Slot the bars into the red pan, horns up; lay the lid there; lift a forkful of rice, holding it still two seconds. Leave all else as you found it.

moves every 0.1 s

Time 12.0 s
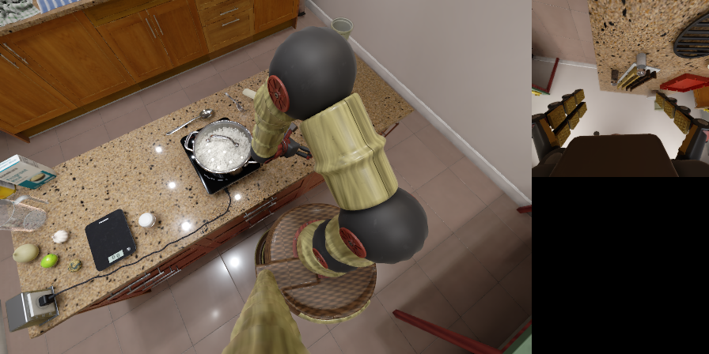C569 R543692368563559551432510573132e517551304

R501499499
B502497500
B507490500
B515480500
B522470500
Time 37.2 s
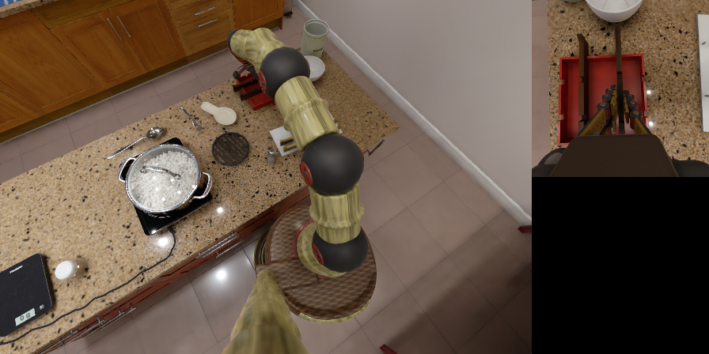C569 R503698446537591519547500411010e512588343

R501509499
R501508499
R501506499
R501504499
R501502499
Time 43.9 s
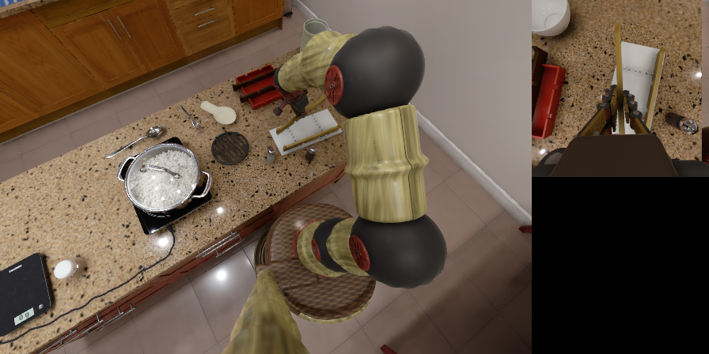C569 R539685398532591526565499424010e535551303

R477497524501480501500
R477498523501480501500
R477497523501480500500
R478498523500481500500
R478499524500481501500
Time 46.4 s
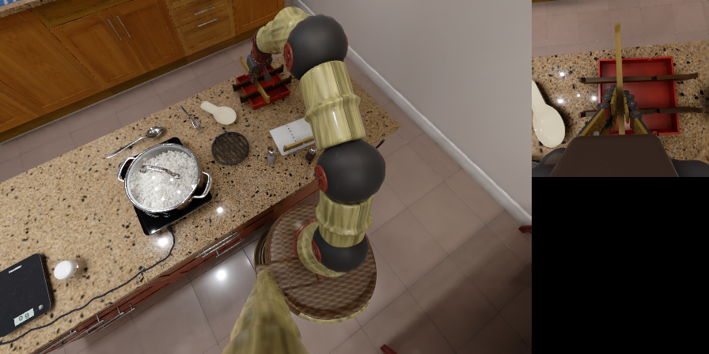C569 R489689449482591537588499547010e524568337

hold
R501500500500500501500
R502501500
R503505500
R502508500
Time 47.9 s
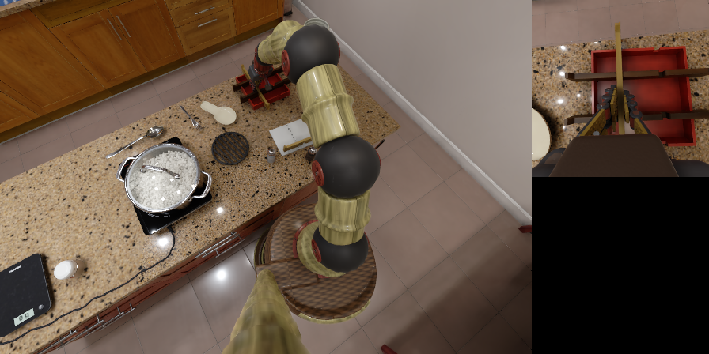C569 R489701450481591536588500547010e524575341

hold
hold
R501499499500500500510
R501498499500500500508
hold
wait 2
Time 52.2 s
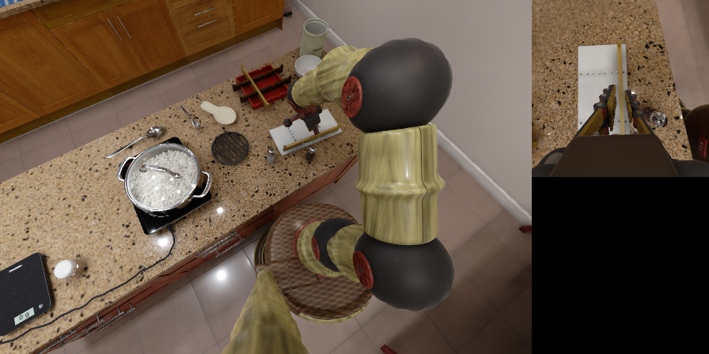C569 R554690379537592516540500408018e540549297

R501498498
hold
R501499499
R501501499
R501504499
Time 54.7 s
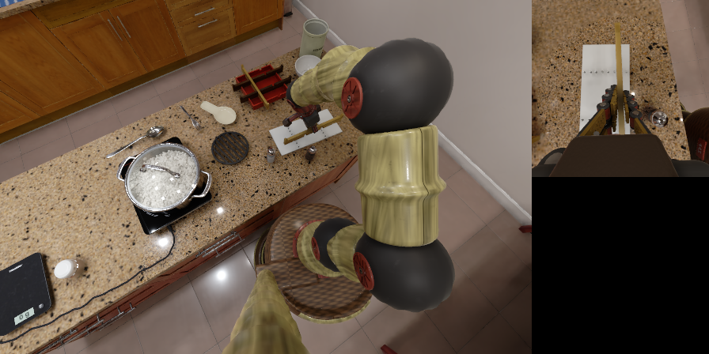C569 R552687381536591519545500411010e539549296

R489485522500487500500
R486493527500484500500
R484497531500481500500
R483498531500480500500
R483497531501480500500
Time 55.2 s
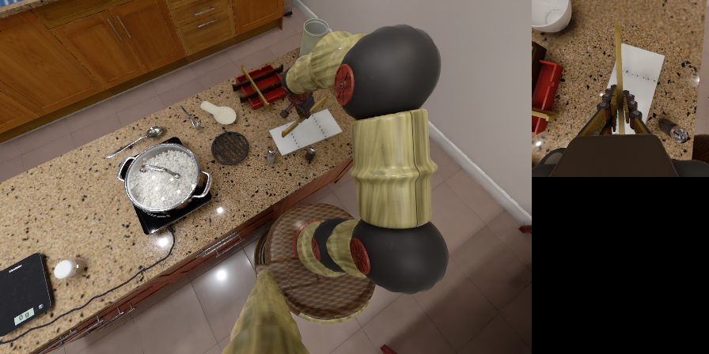C569 R544685396529592528571499430010e538549301

R483497530501481500500
R483498531501481501500
R483498531501481501500
R484498531501480501500
R483498531501480500500
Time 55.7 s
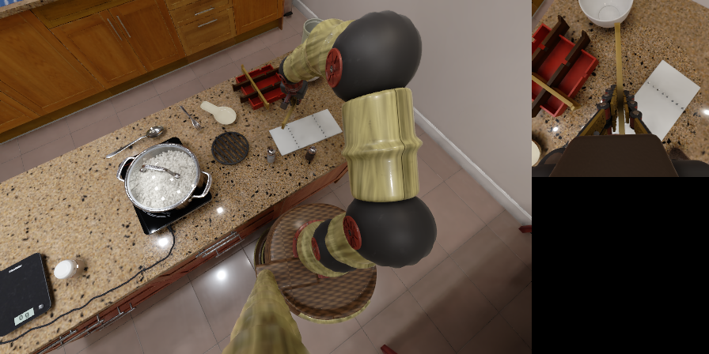C569 R534685414517591537592500460010e536550310

R483498531500481500500
R483498531500481501500
R483497531501480501500
R484498530501480501500
R483497530501481501500
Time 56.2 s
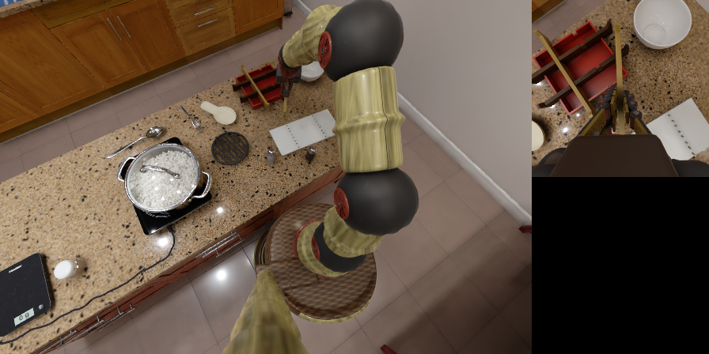C569 R525685429504591540600500492010e535553321

R483498530500481500500
R483498531500480500500
R483497531501480501500
R483497530501481501500
R484499529501482501500
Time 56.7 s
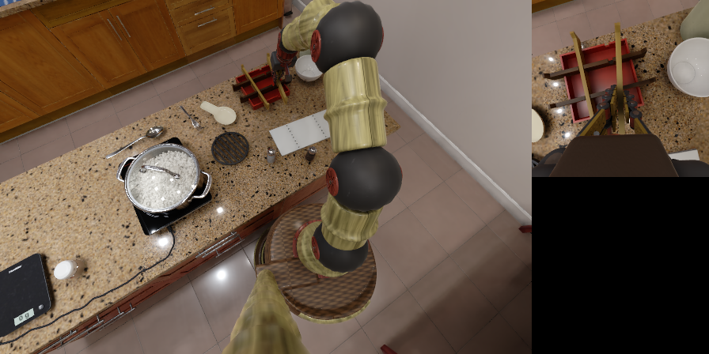C569 R514685448488592538595500530010e535561333

R484501528501483500500
R486505525501487500500
R489506520501491501500
R493507513
R497504507
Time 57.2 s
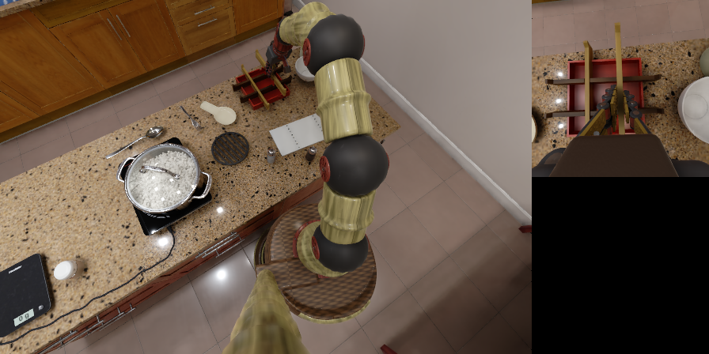C569 R508689459481591536588500547010e534571342

R499501502500500500500
hold
hold
hold
R502500498
R502501498
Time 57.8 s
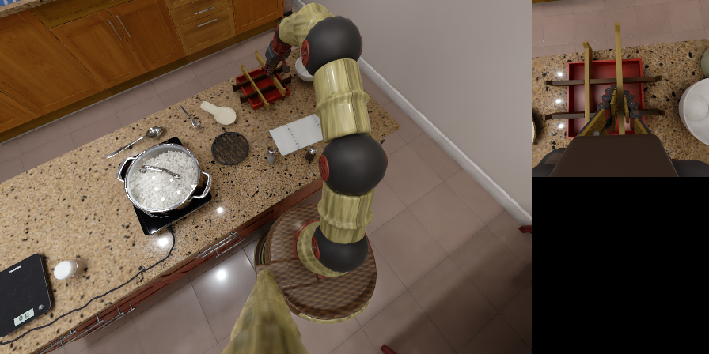C569 R508689460481591536588500547010e534573343

R502504498
R501507498501500499500
R501511498
R501512498
R501512498
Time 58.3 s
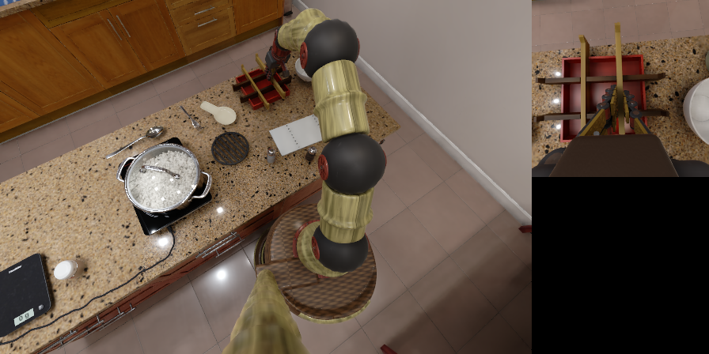C569 R508694459482591536588499547010e533575344

R501511498
R501509499
R501507499
R502507499
R502506499
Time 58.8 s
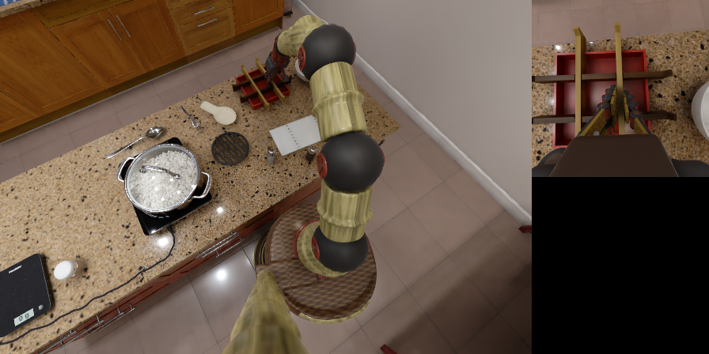C569 R508700459482591536588499547010e533578346

R501503499
R501501499
hold
hold
R501500498500500500510
R501499498500500500508
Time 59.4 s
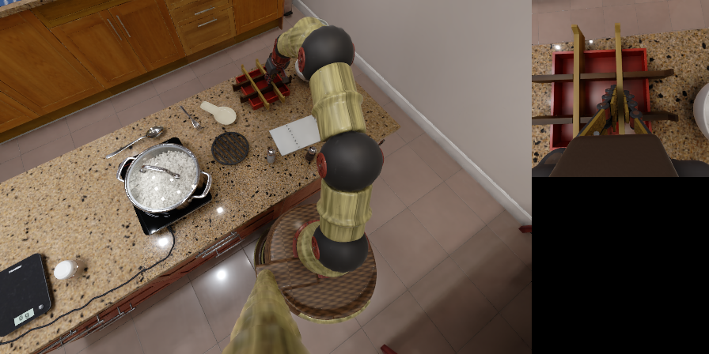C569 R508701459482591537588499547010e533579347

hold
hold
hold
hold
hold
hold
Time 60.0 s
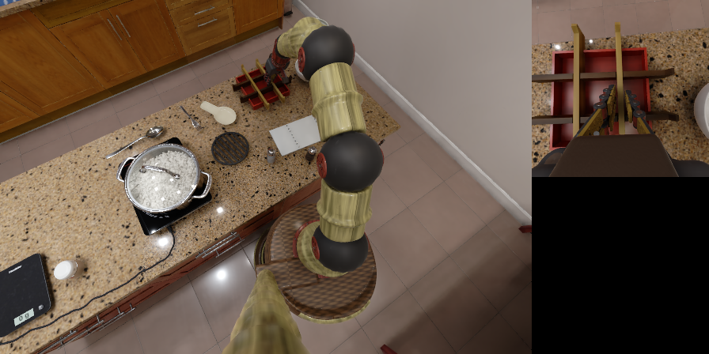C569 R508702459482591536588499547018e533579346

hold
R501493499
R501487499
R500478498
R498472494500499500514
R493468487500498500500
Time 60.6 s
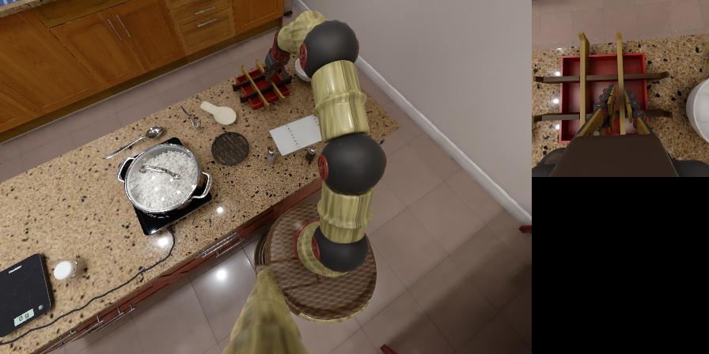C569 R507694458482591537588499547018e533574343

R487470479499497500500
R480475470499496500500
R475480463500495500500
R472483458500494501500
R472483458500494501500
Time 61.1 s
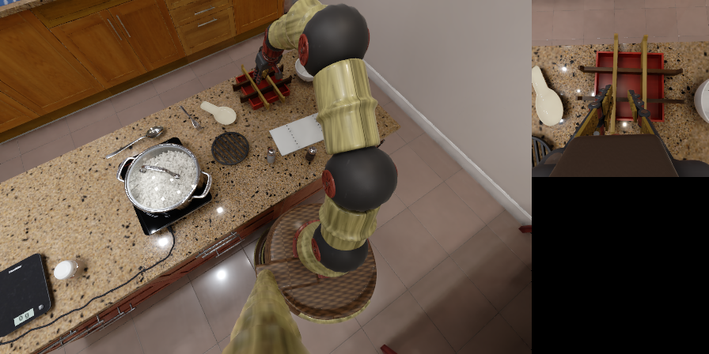C569 R496682442479591535584499554032e530560331

R472484458499494500500
R471484458499494500500
R471484458499494501500
R471484458500494501500
R472483457500493500500
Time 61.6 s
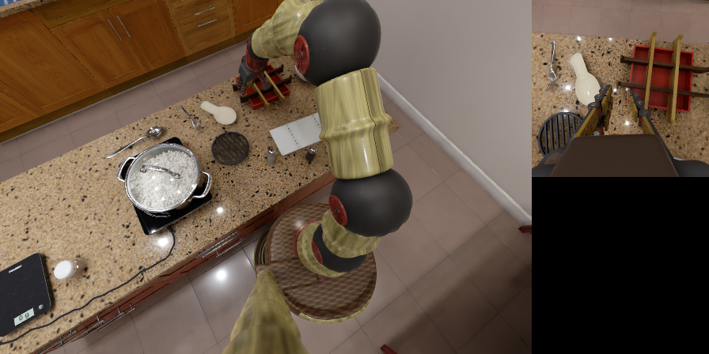C569 R480674420475591533578499563032e526549315

R472484457499493500500
R471483458499494501500
R471484459499494501500
R472483458500494501500
R472483458500494501500
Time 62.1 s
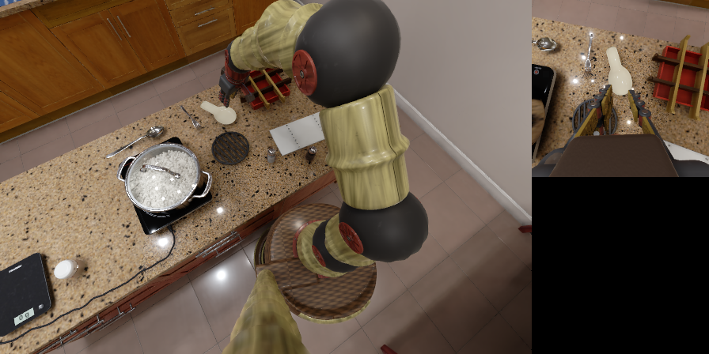C569 R465667400471591530571499571032e524541300

R471483458499494500500
R471483458499493500500
R471484458499493501500
R472484458499493501500
R471484458500492501500
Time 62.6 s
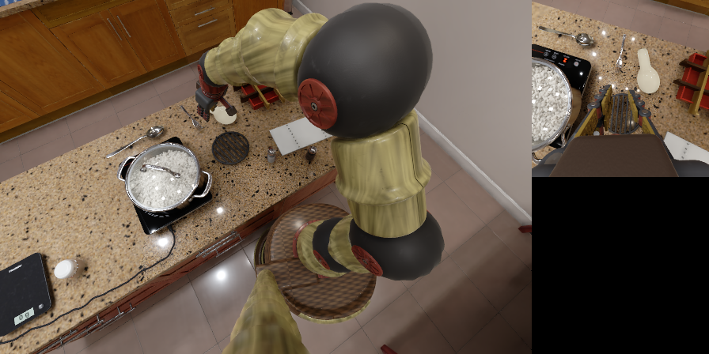C569 R449659378468591527562499578032e524536288

R471484457500491500500
R471485457499489500500
R471486457499487501500
R471486458500485501500
R471486457500484501500
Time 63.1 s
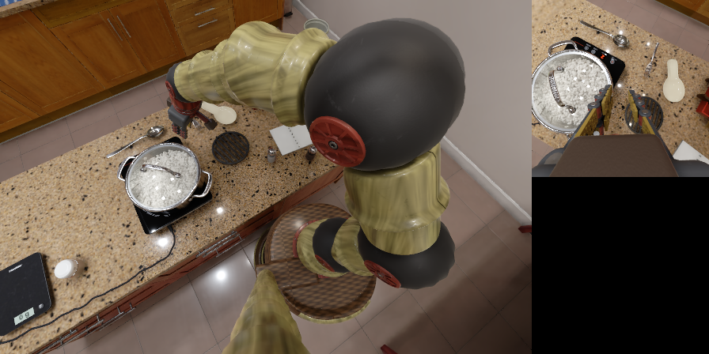C569 R433651355463591521546499589032e524533279

R470486457499484501500
R470486457499485501500
R472490459500487501500
R474495461500489501500
R478500467499492501500
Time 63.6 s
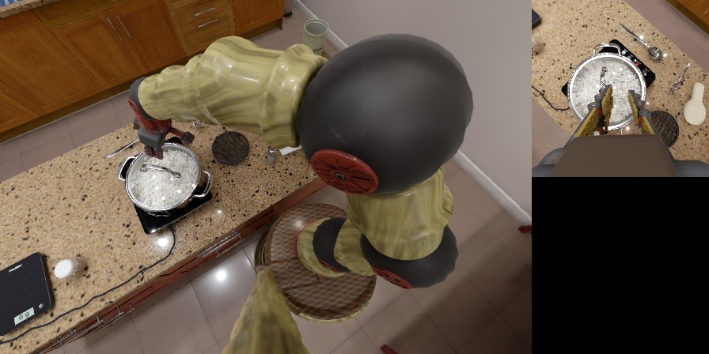C569 R415646331458590510520498598032e522533274

R483503474499495501500
R489504483
R494503489
R498501495
hold
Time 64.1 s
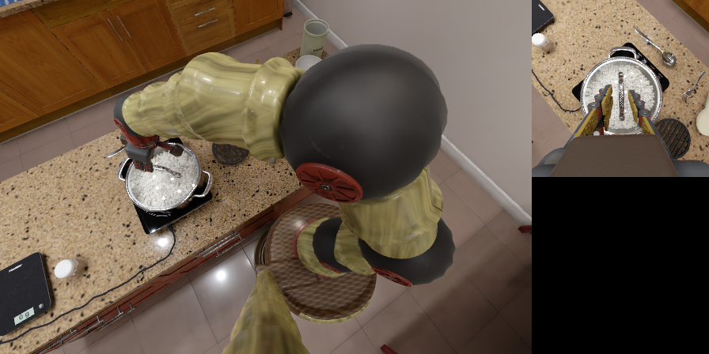C569 R409648323458590508515499599032e519533273

R501498499
R501498499
hold
R501501500
R500504500
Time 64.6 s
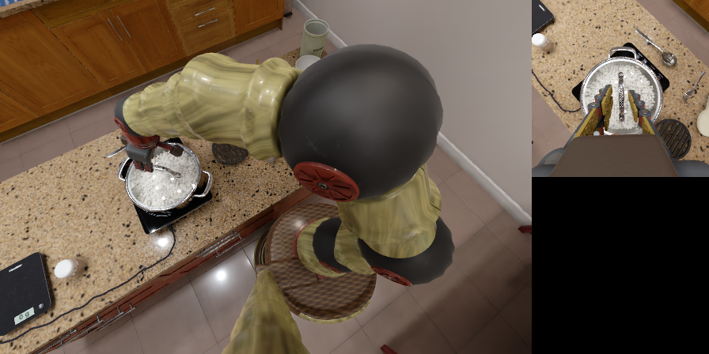C569 R409649323457590507515499599032e519534274

R499508500
R498512501
R498516501499500501500
R499517501
R501516500
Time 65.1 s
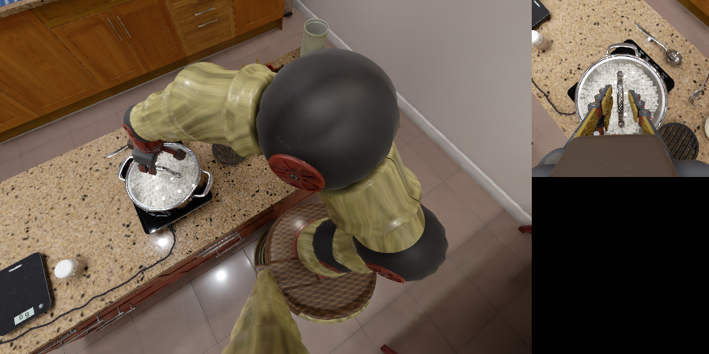C569 R408658324457590506515500599032e515536276

R501512499500500500468
R502508498
R502504498
R502501499
hold
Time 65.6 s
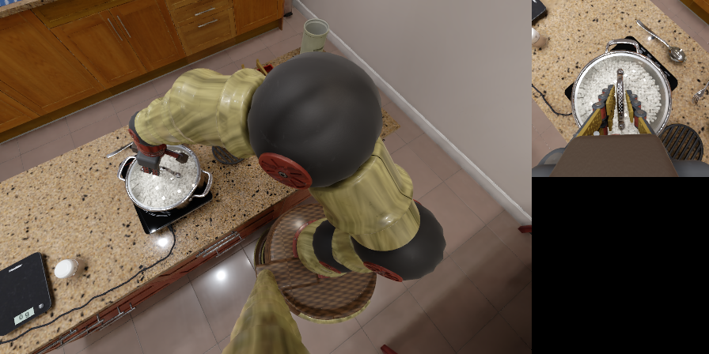C569 R408662324457590506515500599017e513538277

hold
R501498499
hold
hold
R501495499
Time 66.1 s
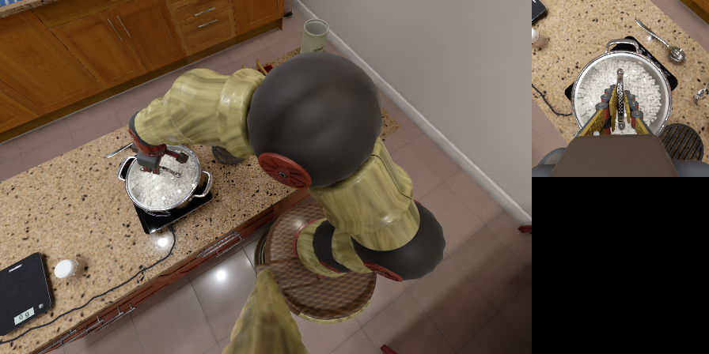C569 R408662324457590506516500599013e512538277

R501491499
R501483500
R503476502
R509474507501502501500
R513477515501504501500
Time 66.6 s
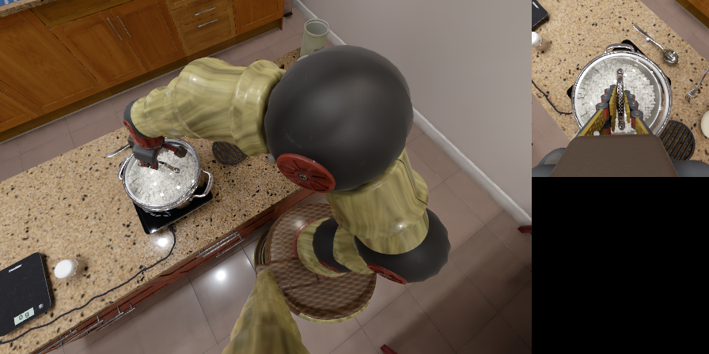C569 R409655325457590507516500599013e517535276

R519485525500506500500
R524493533500508500500
R527497538500509501500
R529498540501509500500
R530498540501510500500
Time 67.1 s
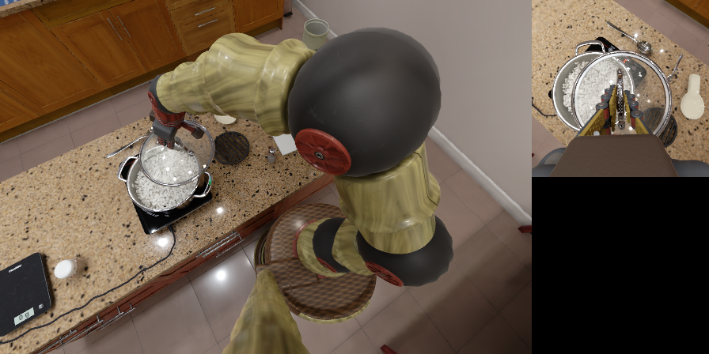C569 R423652345459590514532500595013e521534278

R529498540501510500500
R529498540501510500500
R530499540501510500500
R530499540501510500500
R530498540501510500500
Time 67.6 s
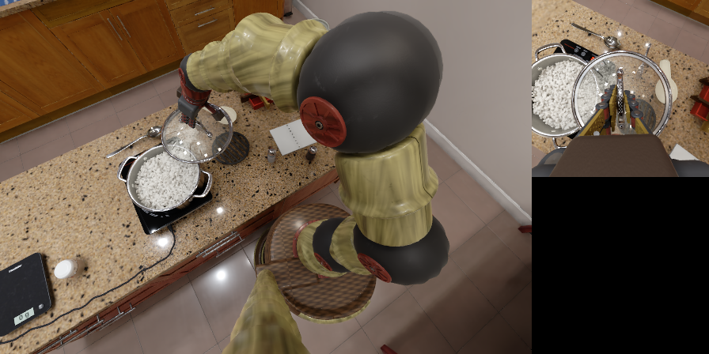C569 R437653365462590521547500588013e523535284

R529498540501510500500
R529499540500509500500
R529499540500508500500
R529500540501507500500
R528501538502506500500
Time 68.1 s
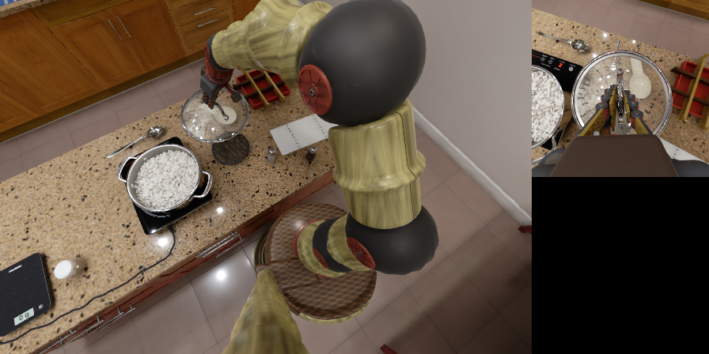C569 R453655389466590526561500579013e524537292

R528502536
R527503536
R527504536500501500500
R526504536
R526503536
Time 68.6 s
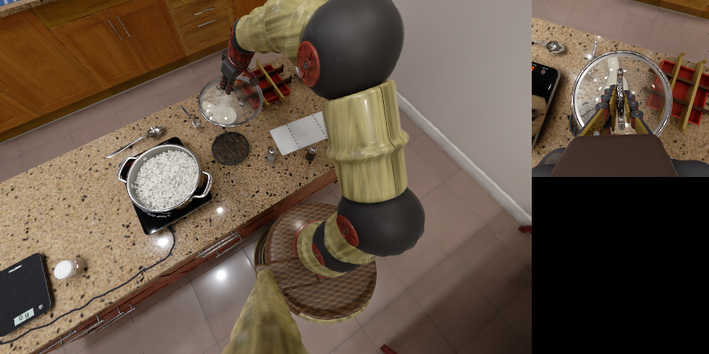C569 R467659409466590527563500578013e526542304

R526503535
R527503535
R527504535
R527504535
R527504535
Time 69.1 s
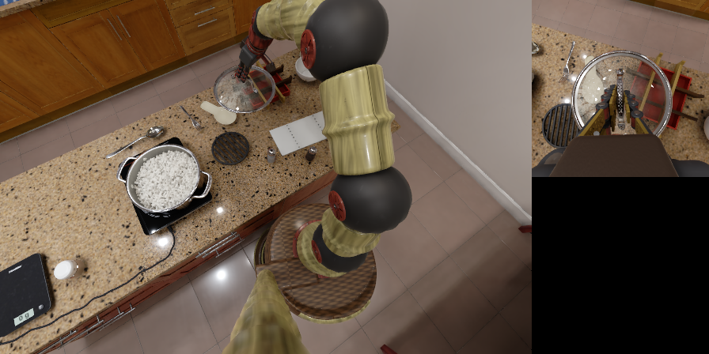C569 R481664429466590527563500578013e529550318

R526504535
R526503535
R526504535
R526505533
R523507530
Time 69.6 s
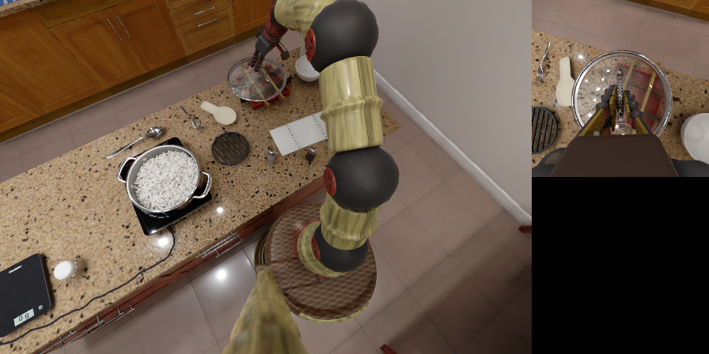C569 R493668446466590527563500578013e533560332

R519508524
R514509517
R508507508
R504504502
R502499499
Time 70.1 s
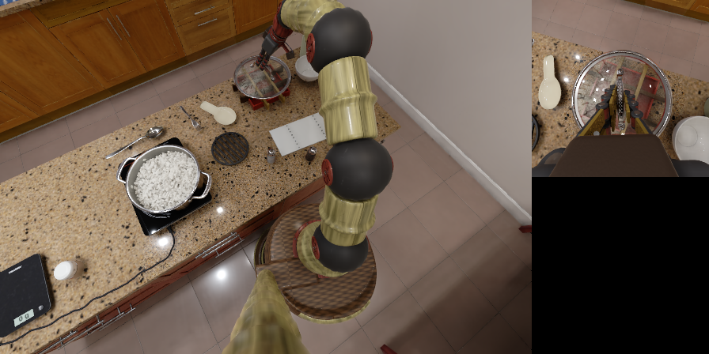C569 R499674454467590528563500578013e535567338

hold
hold
hold
R501498499
R502500499
R502503499500500501500
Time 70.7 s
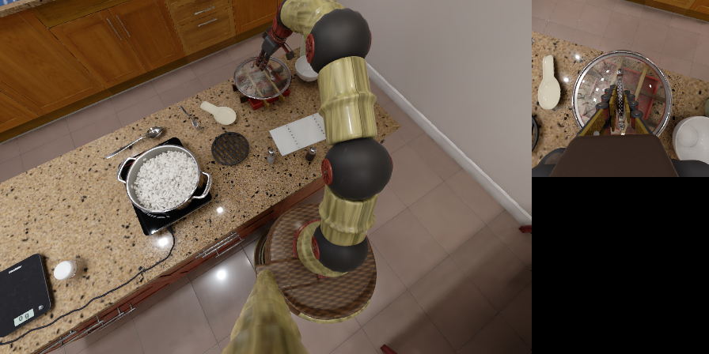C569 R499675455467590528563500578013e535567339

R502505499
R502506499500500501500
R502506499
R502505499
R501503499
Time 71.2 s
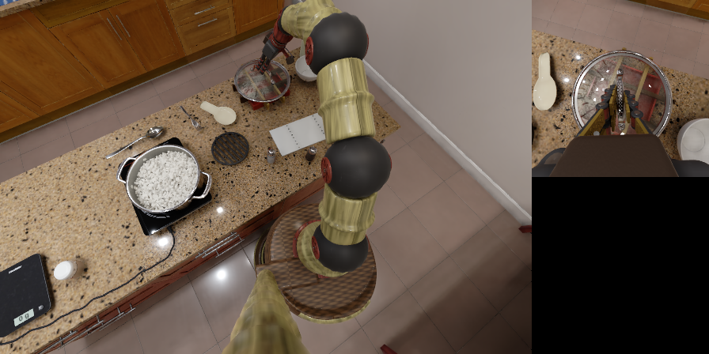C569 R499680455466590527563501578013e535570341

R501500499
hold
hold
R501499499500500501512
hold
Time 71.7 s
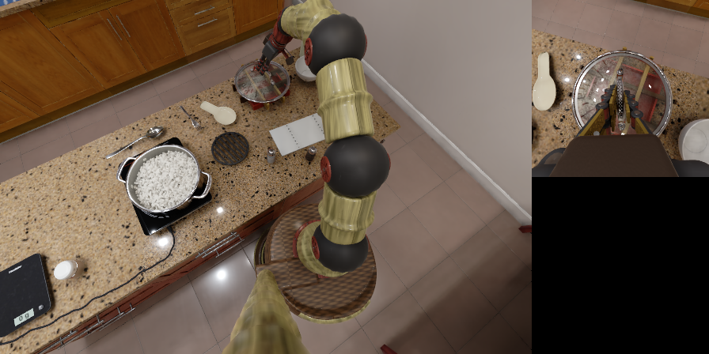C569 R499681455465590526563501578013e535571342

hold
R501498499501500500500
hold
hold
hold
hold
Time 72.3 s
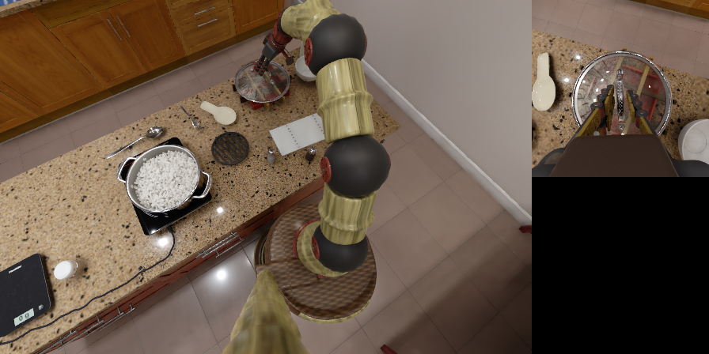C569 R499681455466590527563501578025e535571342

R502494499
R501487498
R499479497
R495474495499500499492
R485476491498501498500
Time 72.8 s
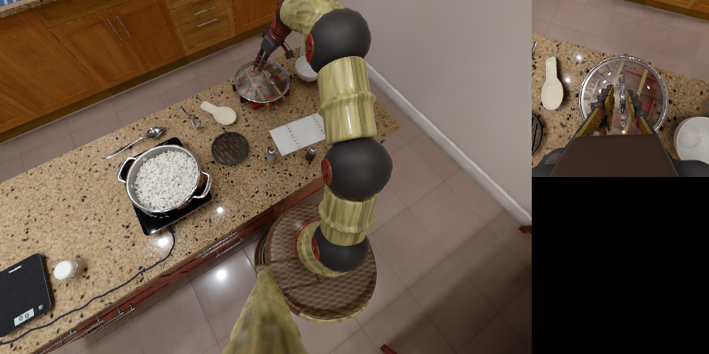C569 R497672454466590527563501577025e534567340

R475481487497502497500
R464490482496502496500
R457497478495502495500
R453502476495503495500
R452502476495504495500
